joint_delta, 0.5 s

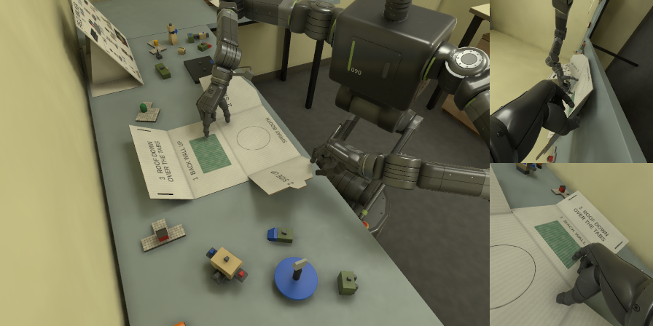R joints 105 77 -104 121 62 -52 57, 483 -297 22, 0 14 -99, 100 2 0, 56, tips 15 -1 125, 15 96 126, 6 44 74, -10 40 66, -21 39 59. L joints 73 56 -69 114 126 -40 -86, 446 57 69, 34 -54 -77, 36 83 -42, 11, tips 15 -27 123, 16 -63 124, 6 -44 73, -10 -40 65, -21 -39 59. Torso joints 180. Base. Camera 998 301 714, -49 -45 -74, -68 74 0

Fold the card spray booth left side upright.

R480496494494477518513501t500499500i500500500m500500500r500500500l501500499 L502460496459487496500507t500504501i499493501m500499501r500500501l500500500 B500500500
